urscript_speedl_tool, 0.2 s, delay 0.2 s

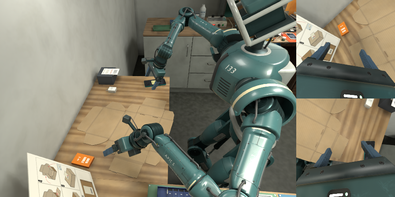R -11 632 900, -37 92 13, -35 -27 90, 93. L -148 642 448, -68 71 19, 66 48 58, 93. Base. Camera 798, -3 65 76, 100 4 0

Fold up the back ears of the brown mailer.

speedl(in_tool([0.050, -0.004, 0.059, 0.13, -0.29, 0.54]), a=5) # right
rq_move(163) # right
speedl(in_tool([0.035, 0.016, 0.063, -0.24, -0.60, -0.51]), a=5) # left
rq_move(163) # left
set_base([0.000, 0.000, 0.00])
